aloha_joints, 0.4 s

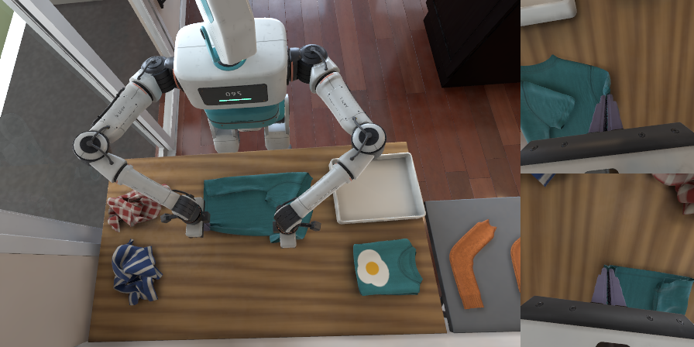R joints 102 32 -119 97 -88 63 -27, 498 -160 825, 11 0 -99, -99 -1 -11, 4. L joints 96 28 -106 84 -87 75 -35, 539 143 856, 8 0 -100, 100 0 8, 3. Torso joints 331. Base. Camera 635 118 1899, -30 -6 -95, 3 100 -7
[1.674, 0.485, -1.859, 1.459, -1.517, 1.302, -0.607, 0.03, 1.777, 0.560, -2.085, 1.691, -1.535, 1.100, -0.477, 0.03, 0.331, 0.000, 0.000, 0.000]

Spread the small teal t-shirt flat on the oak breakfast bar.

[1.763, 0.589, -1.847, 1.720, -1.556, 1.322, -0.448, 0.04, 1.826, 0.609, -2.111, 1.850, -1.670, 1.065, -0.324, 0.00, 0.331, 0.000, 0.000, 0.000]
